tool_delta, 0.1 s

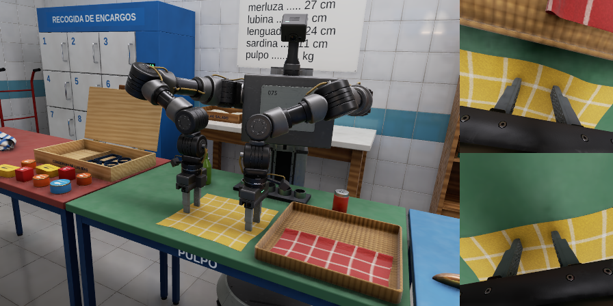R -107 453 974, 0 100 0, 47 -1 89, 49. L 87 453 874, 0 100 0, -46 0 -89, 50. Base. Camera 466, 1 26 96, 100 -4 0

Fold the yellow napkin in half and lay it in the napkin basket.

R500501503500500500490 L501500503501500500490 B500500500
